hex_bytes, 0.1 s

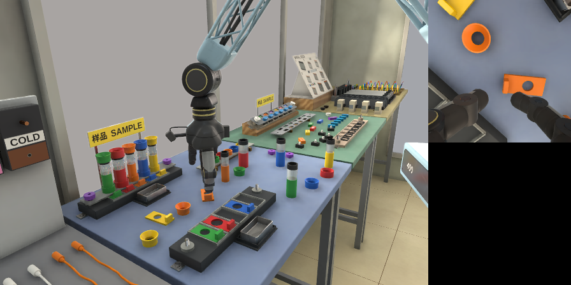R -34 357 763, 0 100 -1, -16 0 99, 28, tips 0 -27 176, 30 125 157, 0 25 178, -30 125 157. Base. Camera 426, -1 31 95, 100 4 0

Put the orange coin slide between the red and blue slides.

80A8188168097FD80DCF5800800800800800800800800800800800800800800800
